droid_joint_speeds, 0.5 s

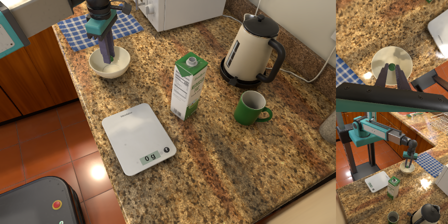R joints -19 95 114 0 -95 -120, 649 200 78, 0 0 -100, -67 -74 0, 26. Torso joints 685. Camera 510 -473 660, 31 50 -81, 89 -46 5

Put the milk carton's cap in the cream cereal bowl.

[-0.01, -0.16, -0.004, -0.01, 0.15, 0.02, 1.00, 0.000]
